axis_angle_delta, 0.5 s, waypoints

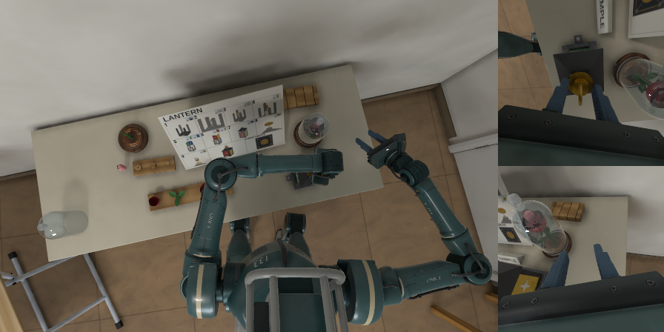R 513 -299 943, 63 43 -64, 57 -82 0, 42. L 391 -122 943, -1 0 -100, 99 -11 -1, 39. Base. Camera 288 101 1922, 11 0 -99, 4 -100 0

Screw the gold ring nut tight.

right position: 0.0 0.0 0.0
left position: 0.0 0.0 0.0; rotation: -0.06 0.00 1.00 2.2; gripper: 3.3
base: 0.0 0.0 0.0
